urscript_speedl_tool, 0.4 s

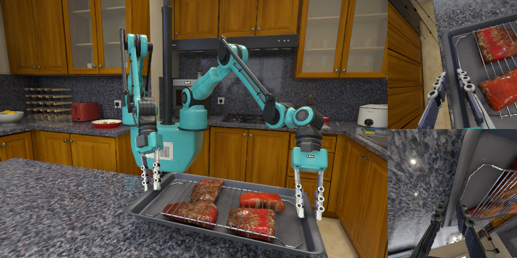R -126 308 668, 15 86 -49, 89 -34 -31, 20. L 295 309 526, -16 84 -53, -95 1 31, 25. Camera 382, 0 19 98, 100 -1 0

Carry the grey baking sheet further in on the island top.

speedl(in_tool([0.000, 0.001, 0.000, 0.00, 0.00, 0.00]), a=5) # right
rq_move(254) # right
speedl(in_tool([-0.001, -0.001, 0.001, 0.00, 0.00, 0.00]), a=5) # left
rq_move(253) # left
